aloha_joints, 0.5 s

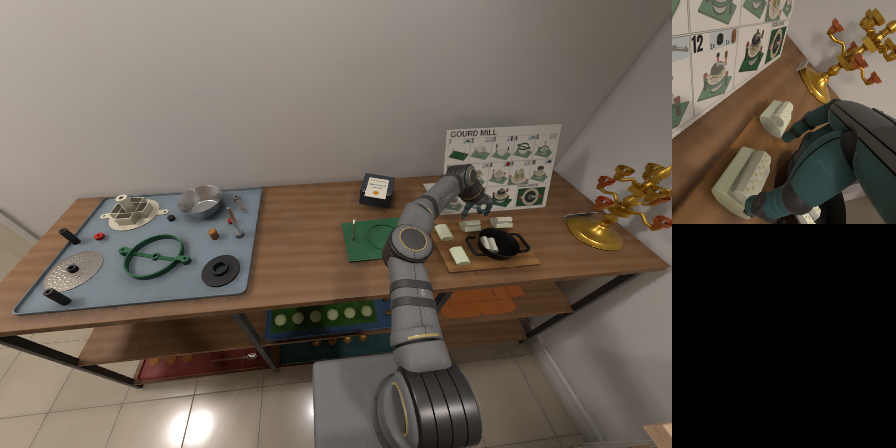R joints -1 83 -85 52 51 59 48, 555 -373 77, 0 -11 -99, 0 -99 11, 41, tips 13 2 104, 13 77 105, 5 36 62. Torso joints 489. Base. Head -6 47. Camera 19 150 661, 68 -7 -73, -10 -99 0
[-0.017, 1.442, -1.492, 0.904, 0.892, 1.029, 0.830, 0.51, 0.013, 0.002, 0.104, 0.013, 0.077, 0.105, 0.005, 0.036, 0.062, 0.489, 0.000, 0.000, 0.000, -0.101, 0.820]

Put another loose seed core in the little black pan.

[-0.023, 1.480, -1.463, 0.931, 0.899, 0.977, 0.842, 0.43, 0.013, 0.007, 0.104, 0.013, 0.071, 0.105, 0.005, 0.036, 0.062, 0.489, 0.000, 0.000, 0.000, -0.103, 0.820]
